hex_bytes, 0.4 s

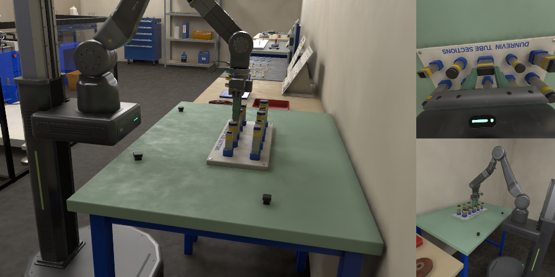R 105 331 1191, 0 100 0, 20 0 98, 39. Base. Camera 431, 1 33 94, 100 -3 0

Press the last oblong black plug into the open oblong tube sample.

7F48058018157FF7FC7DF800800800
